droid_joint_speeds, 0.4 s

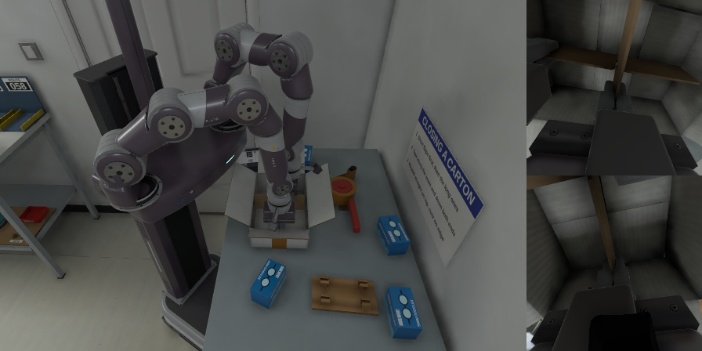R joints -46 55 18 97 0 9 -74, 318 77 54, 0 -1 -100, 87 50 -1, 6. L joints -1 22 55 109 1 -5 -150, 292 186 91, 0 0 -100, -49 87 0, 6. Torso joints 794. Base. Camera 654 -474 868, -43 61 -66, 83 55 -4

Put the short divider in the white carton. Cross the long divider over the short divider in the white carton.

[0.00, 0.00, 0.00, 0.00, 0.00, 0.00, 0.00, 0.99, 0.00, 0.06, 0.02, -0.05, 0.00, -0.03, 0.00, 1.00, 0.000, 0.000, 0.000, 0.000]
